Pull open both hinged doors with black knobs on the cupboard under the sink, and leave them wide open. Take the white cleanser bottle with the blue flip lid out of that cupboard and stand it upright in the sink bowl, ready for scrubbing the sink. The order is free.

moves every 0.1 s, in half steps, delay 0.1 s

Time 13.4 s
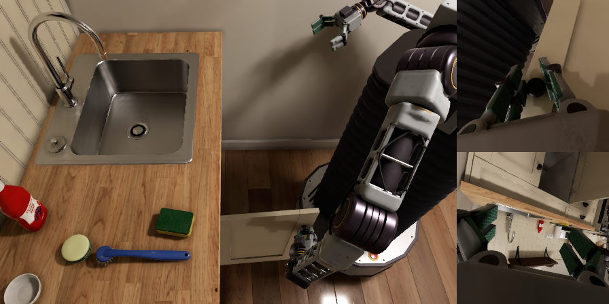C556 R593697515418540458543494410112e735698513 L577799356531561573414551493033e579664317

L500488484501502502500
hold
hold
L502496501500500500500
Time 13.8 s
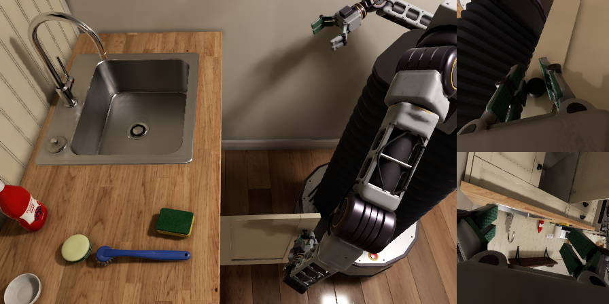C556 R593697515418540458543494410112e735698513 L577799353533562572414551496033e579665317

hold
hold
hold
hold
R497498497503500503500 L502496499500500500525
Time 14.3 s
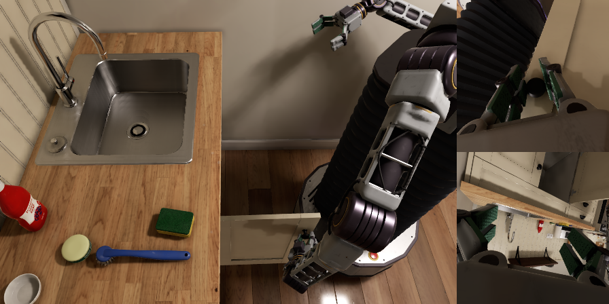C556 R593697515418540458543494410112e735698513 L577799354533562572414551496033e579665317

R487498493507498506500
R475502485514496510500
R464506478521496514500 L502494499
R453508473525496517500 L498488491
